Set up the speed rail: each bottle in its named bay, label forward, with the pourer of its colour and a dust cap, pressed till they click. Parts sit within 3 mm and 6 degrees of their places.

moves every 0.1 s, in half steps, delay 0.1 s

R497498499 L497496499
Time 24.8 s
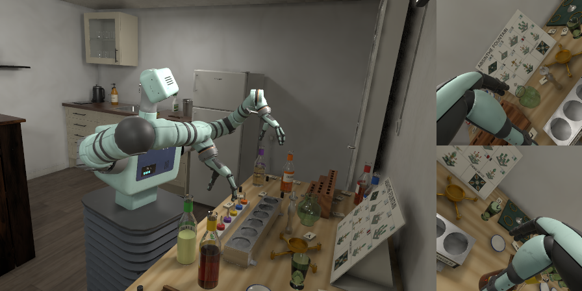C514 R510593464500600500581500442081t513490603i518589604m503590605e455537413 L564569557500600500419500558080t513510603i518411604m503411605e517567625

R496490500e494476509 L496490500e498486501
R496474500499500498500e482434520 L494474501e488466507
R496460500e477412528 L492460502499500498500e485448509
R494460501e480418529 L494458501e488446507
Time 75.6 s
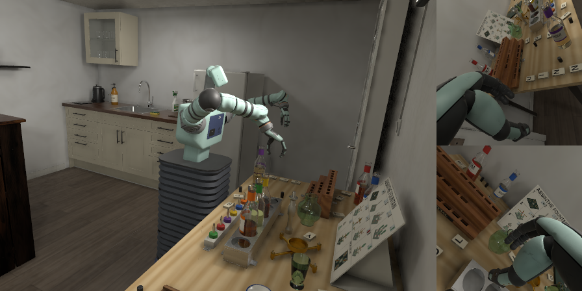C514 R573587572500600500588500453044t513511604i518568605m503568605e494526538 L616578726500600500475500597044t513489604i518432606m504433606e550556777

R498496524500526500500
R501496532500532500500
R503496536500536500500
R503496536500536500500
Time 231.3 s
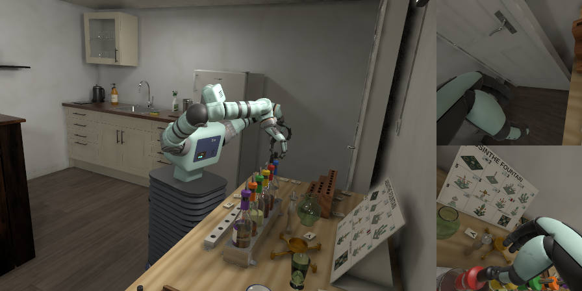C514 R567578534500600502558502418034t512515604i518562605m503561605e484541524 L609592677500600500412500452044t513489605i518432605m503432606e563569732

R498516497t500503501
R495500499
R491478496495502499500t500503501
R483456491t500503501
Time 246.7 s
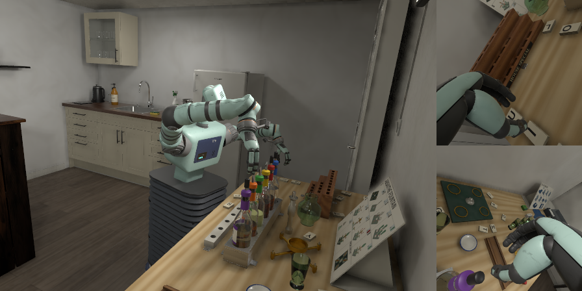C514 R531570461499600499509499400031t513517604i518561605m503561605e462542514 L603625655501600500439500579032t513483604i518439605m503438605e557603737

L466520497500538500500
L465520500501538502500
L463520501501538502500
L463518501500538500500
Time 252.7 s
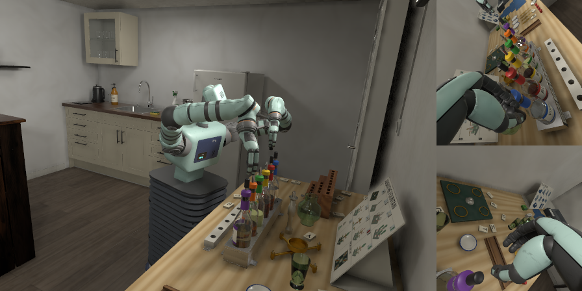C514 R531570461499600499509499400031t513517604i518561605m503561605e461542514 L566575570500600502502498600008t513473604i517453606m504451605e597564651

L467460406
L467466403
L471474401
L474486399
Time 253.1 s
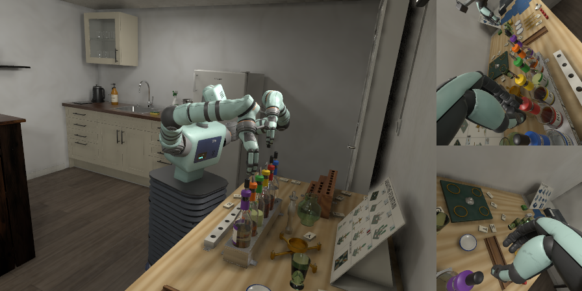C514 R531570461499600499509499400031t513517604i518561605m503561605e461542514 L559568548500600502502498600008t513473604i517454606m504451605e586558630

L477498400
L483510405
L488518418
L494518440
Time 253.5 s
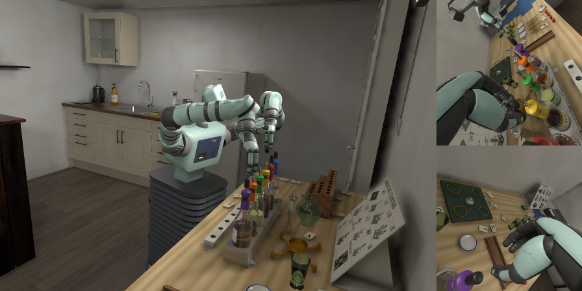C514 R531570460500600499509499400031t513517604i518561605m503561605e461542514 L555571526500600502502498600008t513473604i517454606m504451605e573558613

L500514465
L502506487
L502500499t500491497i500505498m500505498
Lt500493498i500504498m500504498
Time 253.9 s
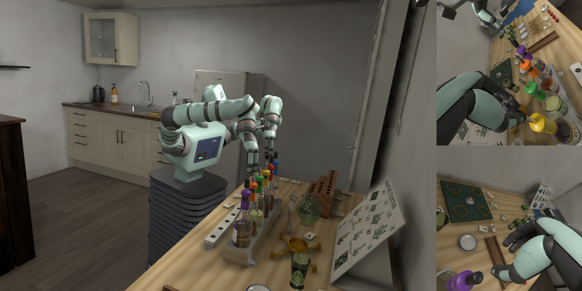C514 R531570461499600499509499400031t513517604i518561605m503561605e461542514 L554573521500600501502499600008t513473604i517454606m504451605e569560610

hold
hold
Lt500492498
L501496506
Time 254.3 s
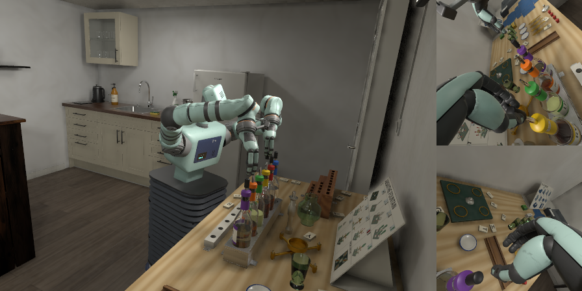C514 R531570461500600499509499400031t513517604i518561605m503561605e461542514 L554573521500600500502500600008t513473604i518453605m503451605e569560610

hold
hold
hold
L498504504
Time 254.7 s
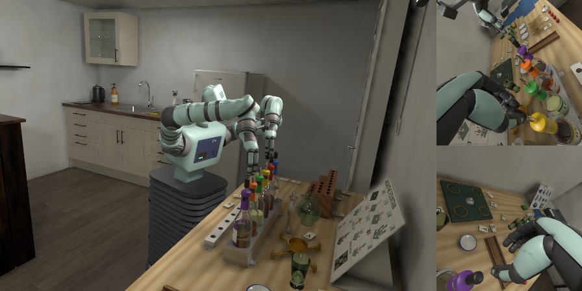C514 R531570461499600499509499400031t513517604i518561605m503561605e461542514 L555573521500600500502500600008t513474604i518453605m503451605e570560610

L498510504
L499514503
L499516503
L499522503
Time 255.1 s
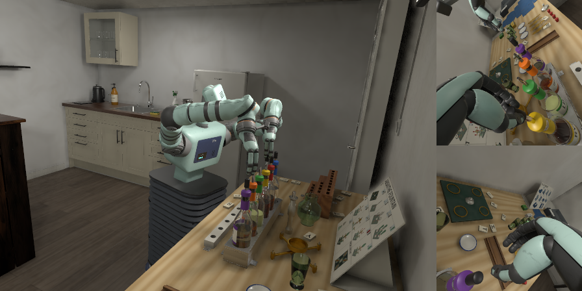C514 R531570461499600499509499400031t513517604i518561605m503561605e461542514 L554577521500600500502500600008t513474604i518453605m503451605e571562610

L500524504
L500522504
L499516503t500494498i500503499m500503499
L498508504t500498500i500501500m500501500
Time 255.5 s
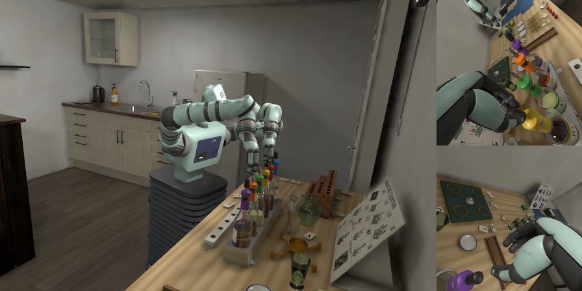C514 R531570461499600499509499400031t513517604i518561605m503561605e461542514 L555582521500600500502500600008t513474604i518453605m503451605e573565610

Lt500501500i500499500m500499500
Lt500501500i500499500
Lt500502500i500498500m500498500
Lt500503500i500497500m500498500
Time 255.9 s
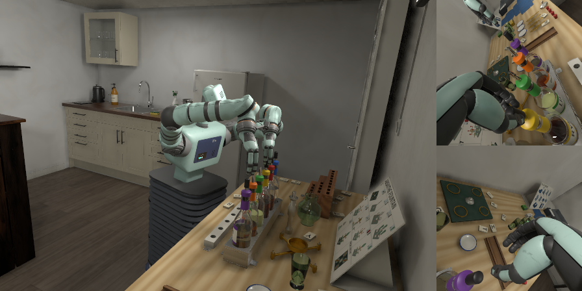C514 R531570461500600499509499400031t513517604i518561605m503561605e461542514 L554582521500600500502500600012t513475605i518452605m503449605e573566611

Lt500505500i500492500m500493500
Lt500509500i500487500m500489500
Lt500506500
Lt500503500
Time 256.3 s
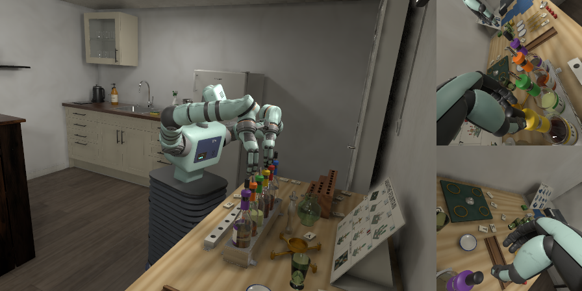C514 R531570461499600499509499400031t513517604i518561605m503561605e461542514 L554582521500600500502500600030t512483605i518440605m503440606e573566611

hold
hold
L500494504
L499486503
L500476500
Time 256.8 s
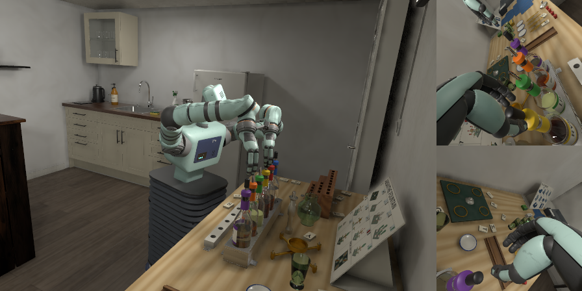C514 R531570461499600499509499400031t513517604i518561605m503561605e461542514 L555581521500600500502500600032t512483605i518438605m503438606e572565610

L500470493
L503468486
L503482482
L503496482
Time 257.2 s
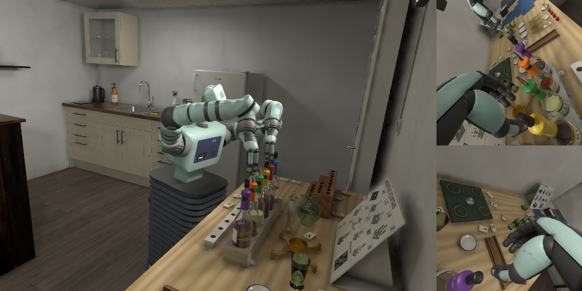C514 R531570461500600499509499400031t513517604i518561605m503561605e461542514 L555576518500600500502500600032t512483605i518438605m503438606e567562607

L504506491
L502510499
L501512502
L502518499
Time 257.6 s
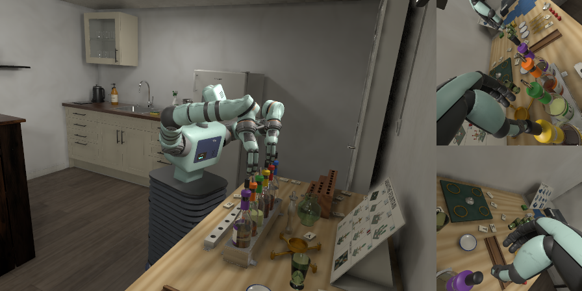C514 R531570461500600499509499400031t513517604i518561605m503561605e461542514 L555577516500600500502500600032t512483605i518438605m503438606e565562606

L504524495
L506528494t500499500
L506528494
Lt501497500
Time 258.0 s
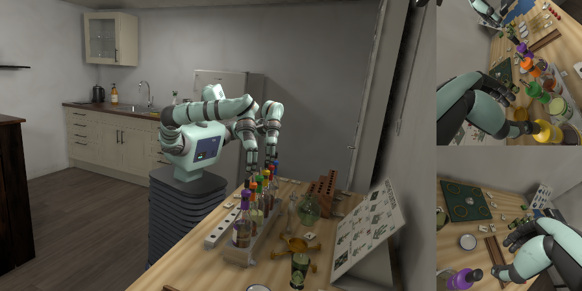C514 R530570461500600499509499400031t513517604i518561605m503561605e461543514 L555578516500600501502499600034t512485604i518438605m503438606e564562605

Lt501496501
L506526494496500500500
L506524494t501495501
L505516497
L502504499t501494501
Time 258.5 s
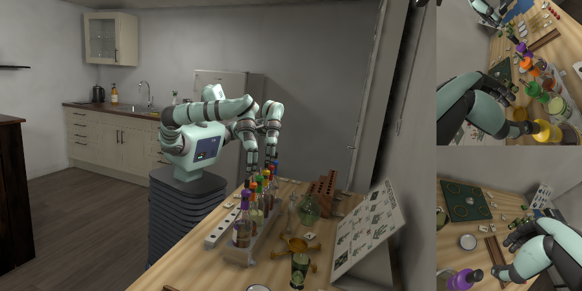C514 R530570461500600499509499400031t513517604i518561605m503561605e462543514 L555578516500600502502498600034t512485604i518438605m503438606e564562605

L501488502t501494500
L499474503
L497466507t500498500
L495468510t499502500
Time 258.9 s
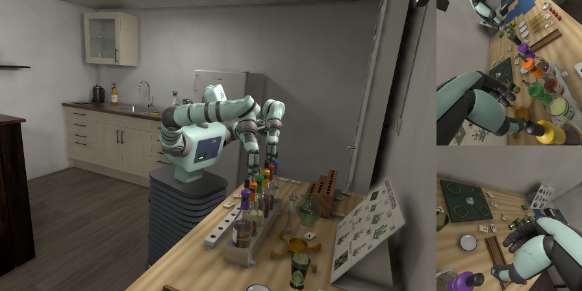C514 R531571460499600499509499400031t513517604i518561605m503561605e461542514 L556575515500600501502499600029t513480605i518438605m503438606e563560605

L496480509t499503500
hold
hold
hold
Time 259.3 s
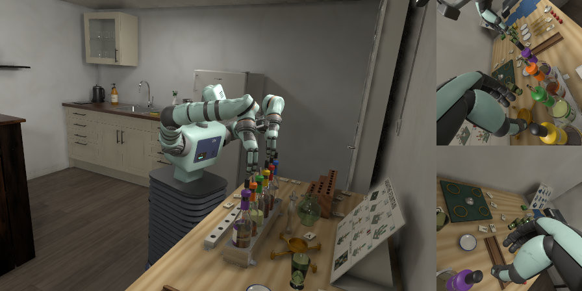C514 R530570461500600499509499400031t513517604i518561605m503561605e461542514 L555572516500600500502500600031t513482605i518438605m503438606e563559605

hold
hold
hold
L499498505
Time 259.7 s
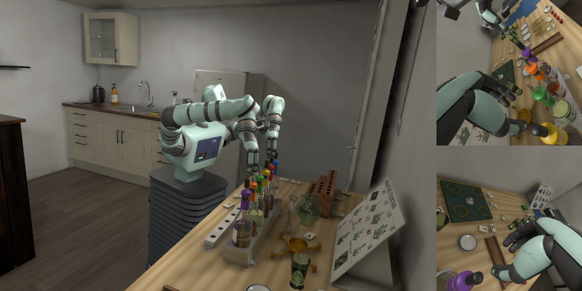C514 R531570461500600499509499400031t513517604i518561605m503561605e461542514 L555572516500600500502500600032t513483605i518438605m503438606e563559605

L499498505
hold
hold
hold
L500486512
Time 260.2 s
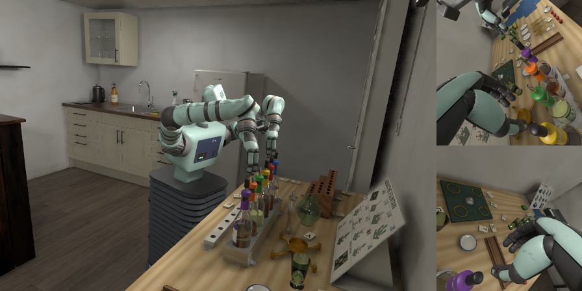C514 R531570461499600499509499400031t513517604i518561605m503561605e461542514 L555572516500600500502500600032t513483605i518438605m503438606e563559606

L501474521
L501468544
L503470571
L506478592
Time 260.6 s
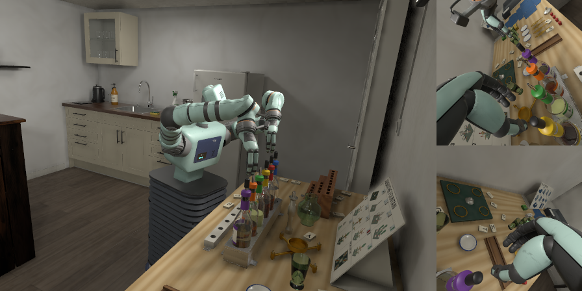C514 R530570461500600499509499400031t513517604i518561605m503561605e461542514 L556567524500600499502501600032t513483605i518438605m503438606e570557611

L506488604
L504496607
L502502608
L503508606
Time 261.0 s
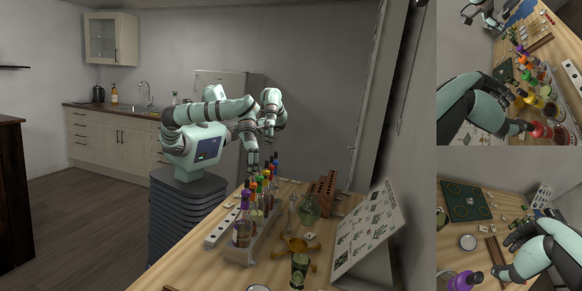C514 R531570461499600499509499400031t513517604i518561605m503561605e461542514 L557566549500600498502502600032t513483605i518438605m503438606e585558628

L504510607
L504512607
L503512606
L502508597
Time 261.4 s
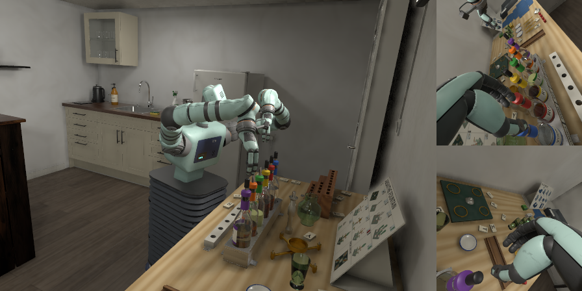C514 R531570461499600499509499400031t513517604i518561605m503561605e461542514 L558569569500600498502502600032t513483605i518438605m503438606e594559647

L502506585
L502502564
L500500542
L498498520
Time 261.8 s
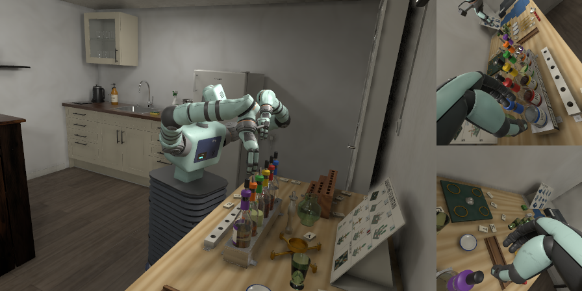C514 R531570461499600499509499400031t513517604i518561605m503561605e461542514 L558570583500600499502501600032t513483605i518438605m503438606e597560660

L499498505
hold
hold
hold
hold
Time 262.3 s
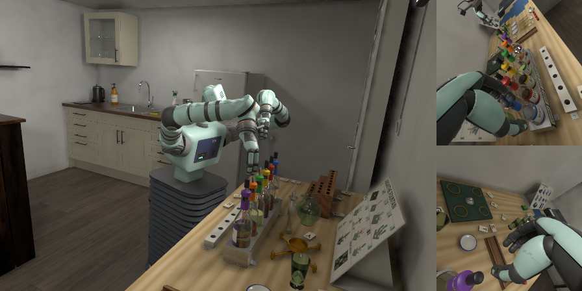C514 R531570461499600499509499400031t513517604i518561605m503561605e461542514 L558570584500600500502500600032t513483605i518438605m503438606e597560661

hold
L500496500
hold
L498498501
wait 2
B499502500
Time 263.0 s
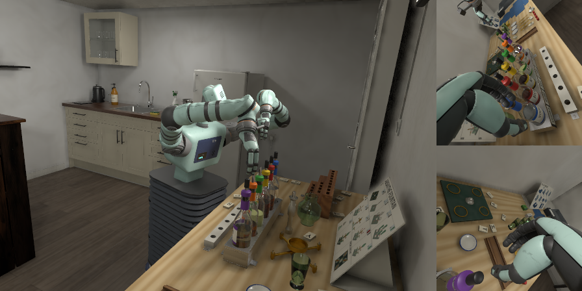C514 R531570461499600499509499400031t513517604i518561605m503561605e461542514 L558570583500600500502500600032t513483605i518438605m503438606e597560661

B498505501
B497511501
B495517502
B493523502
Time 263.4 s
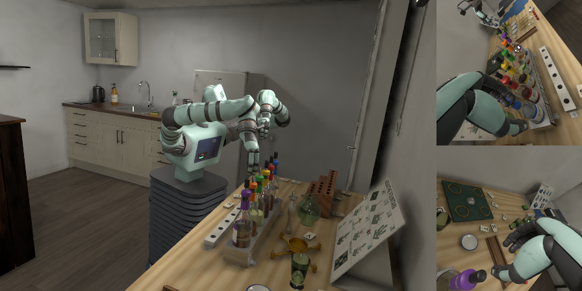C514 R532571463500600500509500400031t513517604i518561605m503561605e463542519 L559570586500600500502500600032t513483605i518438605m503438606e598560666

B491528503
B489534504
B487539504
B486543504
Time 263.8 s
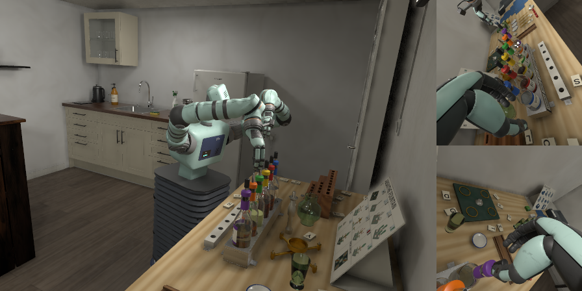C514 R539570478500600499510499401031t513517604i518561605m503561605e470542533 L565570600500600500501500600032t513483605i518438605m503438606e604560681

B485547505
B484552506
B482556506
B481559506
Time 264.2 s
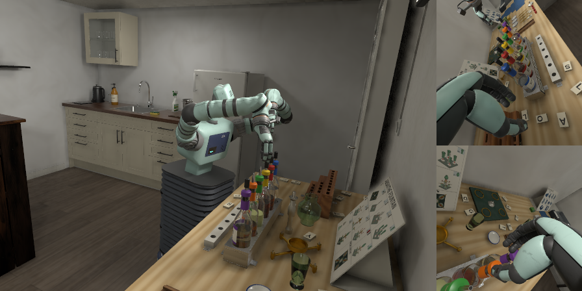C514 R550571499500600499512499401031t513517604i518561605m503561605e481542555 L574570623500600500499500600032t513483605i518438605m503438606e612560705

B480561506
B479564507
B478566507
B478568507
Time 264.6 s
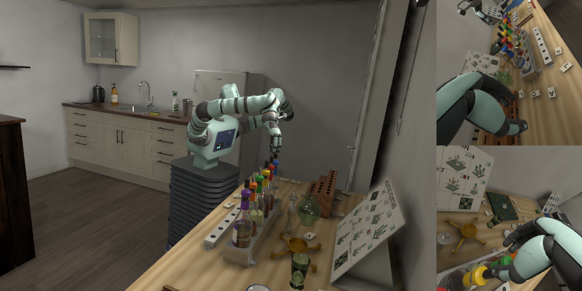C514 R564570528500600499514499401031t513517604i518561605m503561605e493542582 L585570652500600500497500600032t513483605i518438605m503438606e621559735

B478569507
B478569507
B478569507
B478568507
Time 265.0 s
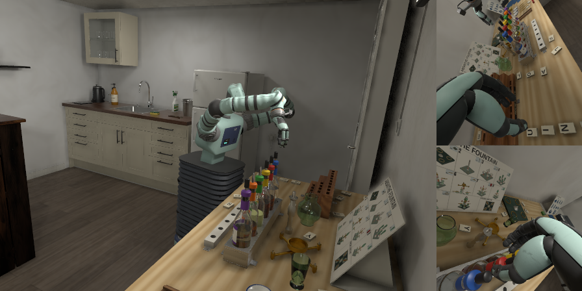C514 R580570564499600499516499401031t513517604i518561605m503561605e506542613 L598570689500600500495500600032t513483605i518438605m503438606e631560768

B478567508
B478565507
B479563507
B480562507
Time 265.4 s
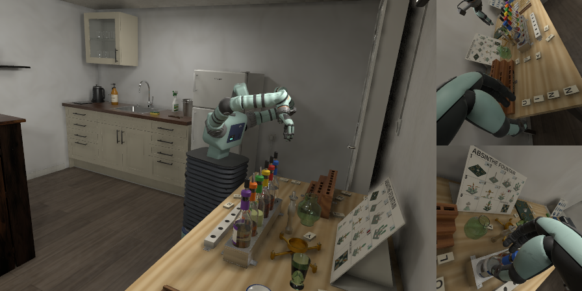C514 R591570592499600499518499402031t513517604i518561605m503561605e518542642 L607570716500600500493500600032t513483605i518438605m503438606e639560800

B481559506
B483555505
B484551505
B485547505
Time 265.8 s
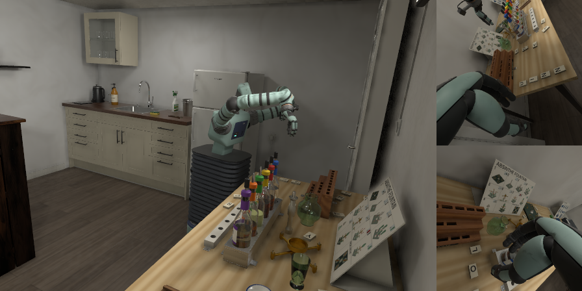C514 R602570619499600499520499402031t513517604i518561605m503561605e528542667 L616570744500600499491501600032t513483605i518438605m503438606e646560827

B486543505
B488538504
B489533503
B491527503
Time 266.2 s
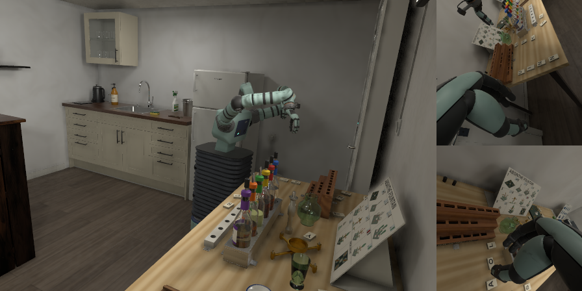C514 R609570639499600499521499402031t513517604i518561605m503561605e534542684 L621570764500600499490501599032t513483605i518438605m503438606e650560846

B493522503
B495516502
B497510501
B499505500
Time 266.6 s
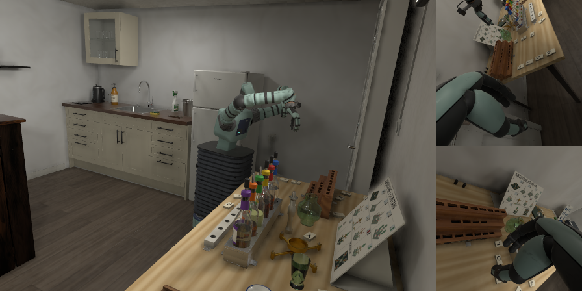C514 R613570648499600499522499402031t513517604i518561605m503561605e537542692 L624570773500600499489501599032t513483605i518438605m503438606e652560855

B503500500
B510497502
B519496504
B527494505
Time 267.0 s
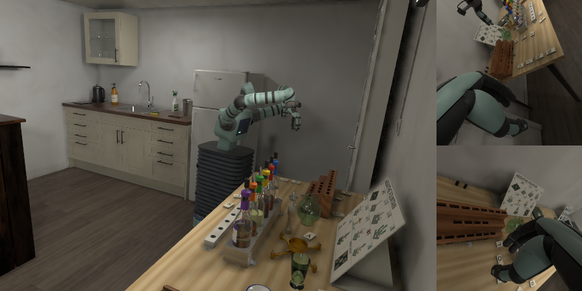C514 R615570647500600499522499402031t513517604i518561605m503561605e541543689 L625570772500600499489501599032t513483605i518438605m503438606e655560853

B534492507
B542491508
B548490509
B553489510
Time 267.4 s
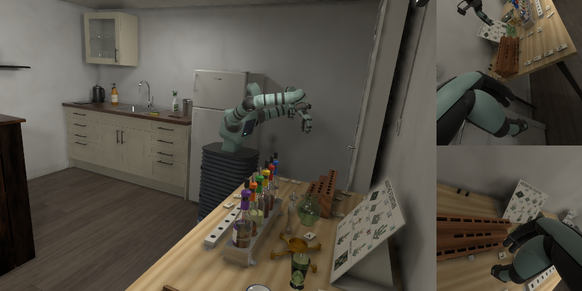C514 R631570637500600499524499403031t513517604i518561605m503561605e557543677 L639570762500600500486500599032t513483605i518438605m503438606e667560843

B556488511
B559487512
B561487512
B561487512
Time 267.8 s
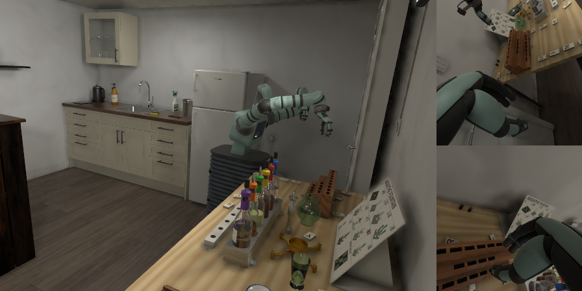C514 R656570623500600499528499404031t513517604i518561605m503561605e581542660 L659570748500600500483500599032t513483605i518438605m503438606e685560829

B560487512
B558488511
B555489510
B550490510
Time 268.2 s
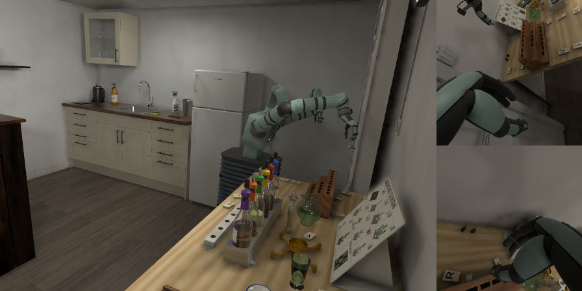C514 R682571608500600499531499405031t513517604i518561605m503561605e604542643 L681570734500600500480500598032t513483605i518438605m503438606e703559817

B544490509
B538492508
B531493506
B523495504
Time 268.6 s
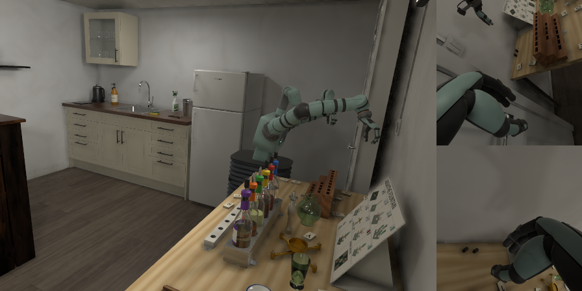C514 R701570599500600499534499406031t513517604i518561605m503561605e621542633 L697570724500600500477500597032t513483605i518438605m503438606e716559809

B514497503
B506499501
hold
hold
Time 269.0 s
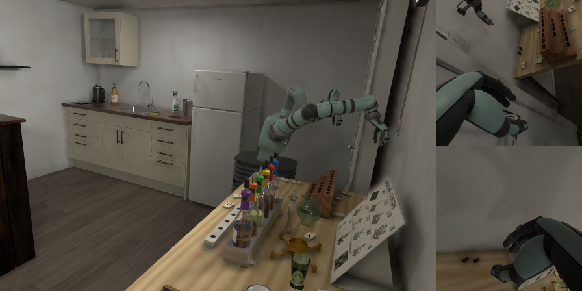C514 R706570596500600499534499406031t513517604i518561605m503561605e624542630 L701570722500600500476500597032t513483605i518438605m503438606e718559807

hold
hold
hold
hold
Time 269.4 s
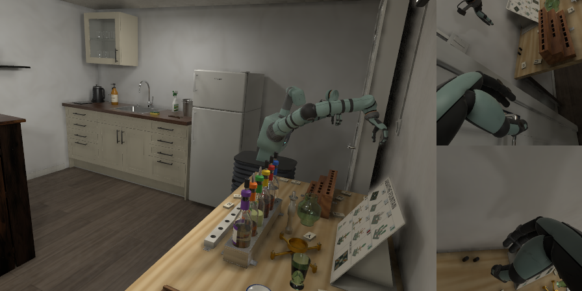C514 R706570597500600499534499406031t513517604i518561605m503561605e625542631 L701570722500600500476500597032t513483605i518438605m503438606e719560807

hold
hold
hold
R497510495
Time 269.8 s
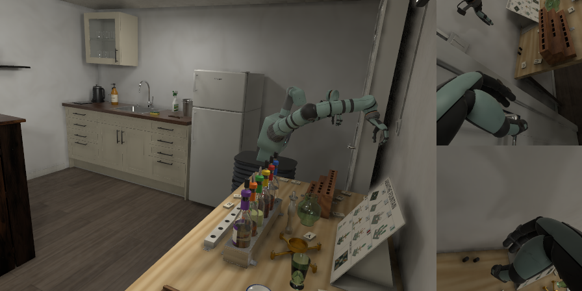C514 R706570597500600499534499406031t513517604i518561605m503561605e625542631 L701570722500600500476500597032t513483605i518438605m503438606e719560807

R496526486501502497500
R492548475501504495500
R488568465502504492500
R486582457503504489500
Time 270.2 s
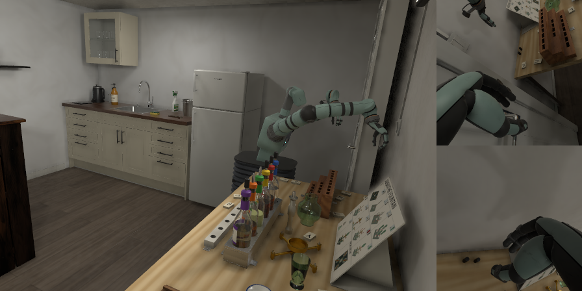C514 R705579593502600500532499405031t513517604i518561605m503561605e622548626 L701570722500600500476500597032t513483605i518438605m503438606e719560807

R485588455503506489500
R485592455503506489500
R486592457503506489500
R486594457504506491500
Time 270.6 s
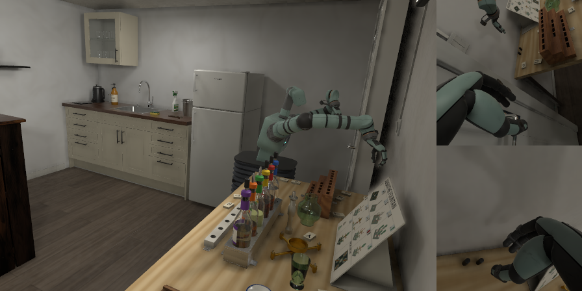C514 R702602581511599502528499404031t513517604i518561605m503561605e617558620 L701570722500600500476500597032t513483605i518438605m503438606e719560807

R488594456504506491500
R495592456503506489500
R502590457503506489500
R508582455501504490500
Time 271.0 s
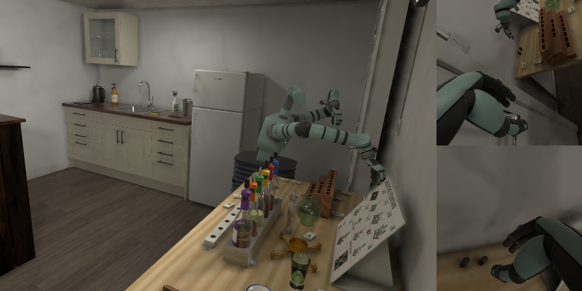C514 R701620572518598504524500403031t513517604i518561605m503561605e617568617 L701570722500600500476500597032t513483605i518438605m503438606e719560807

R513570459502504492500
R512550469500504493500
R508530481500502496500
R503510493
